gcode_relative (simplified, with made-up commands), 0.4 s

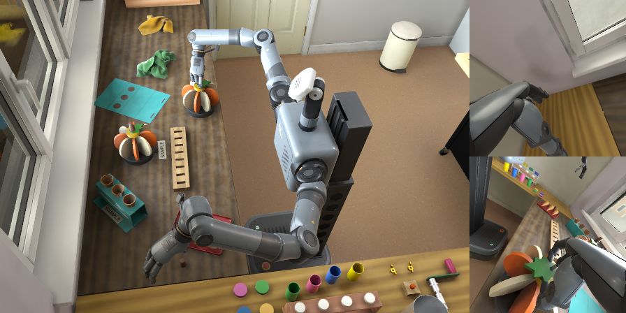R 396 -589 161, 0 3 -100, 31 95 2, 24, tips 18 19 108, 27 75 109, 6 45 63, -14 43 56. L 603 452 425, 0 0 -100, -91 -42 0, 96, tips 17 13 122, 29 -106 123, 6 -107 125, -18 -107 121. Base. Camera 519 968 1541, -12 -61 -78, -99 16 3

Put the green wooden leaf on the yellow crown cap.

T1 G91 G1 X-0.2 Y0.3 Z14.8 A0.0 B0.0 C0.0 S29.2
T1 M100 (thumb) -0.7 -5.1 0.8
T1 M100 (index) 0.1 4.3 0.6
T1 M100 (middle) 0.0 -0.5 1.0
T1 M100 (ring) -0.1 -0.5 1.0
